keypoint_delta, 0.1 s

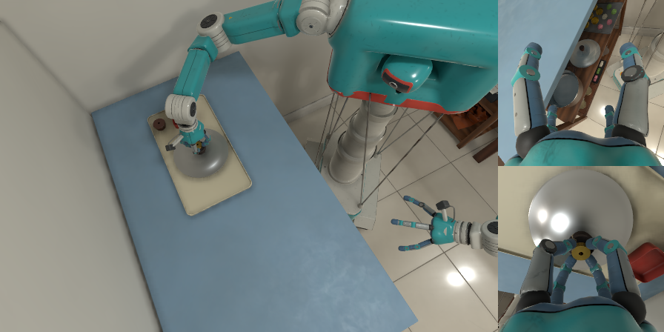R -228 895 496, 0 100 1, -9 -1 100, 24, tips 0 -19 123, 19 0 124, 0 19 124, -19 0 124. L 404 898 216, -72 61 33, 17 -31 93, 126, tips 0 73 123, 73 0 123, 0 -73 123, -73 0 123. Base. Camera 965, -5 91 42, 100 6 0

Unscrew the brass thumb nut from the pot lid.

R501503500498500517499500485t500508495i484500493m500487492r512500493 L500500500 B500500500
